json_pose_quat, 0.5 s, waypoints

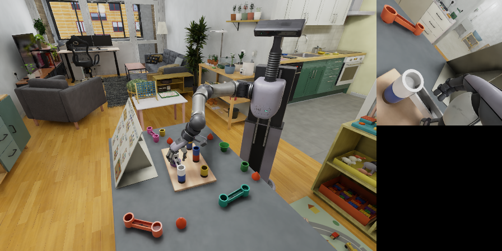R 655 -255 92, 0 -1 -100, 75 -66 0, 41, tips 12 12 105, 19 66 106, 5 65 105, -9 35 50. Base. Camera 1173 123 636, -74 -46 -49, -52 85 0
{"arm": {"position": [0.655, -0.255, 0.092], "rotation": [0.002, 0.911, 0.413, -0.001], "gripper": 0.041, "thumb": [0.012, 0.012, 0.105], "index": [0.019, 0.066, 0.106], "middle": [0.005, 0.065, 0.105], "ring": [-0.009, 0.035, 0.050]}, "base": [0.000, 0.000, 0.000]}

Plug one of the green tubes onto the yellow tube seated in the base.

{"arm": {"position": [0.598, -0.175, 0.114], "rotation": [0.003, 0.855, 0.518, 0.002], "gripper": 0.052, "thumb": [0.012, 0.006, 0.104], "index": [0.020, 0.071, 0.106], "middle": [0.005, 0.071, 0.105], "ring": [-0.008, 0.033, 0.055]}}
